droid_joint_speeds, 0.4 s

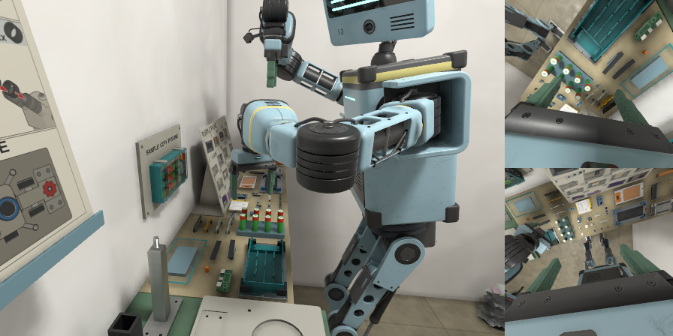R joints 122 5 -67 84 110 -115 88, 365 21 445, 0 0 -100, 0 -100 0, 110. L joints 89 53 -79 120 84 -94 9, 388 232 156, 1 0 -100, 84 54 1, 99. Torso joints 503. Base. Camera 299 942 458, 12 -94 -31, -99 -14 3

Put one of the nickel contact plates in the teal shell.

[0.00, 0.00, 0.00, -0.01, 0.00, 0.00, -0.01, 0.00, 0.13, -0.21, 0.07, -0.23, 0.10, -0.14, -0.39, 0.66, 0.000, 0.000, 0.000, 0.000]
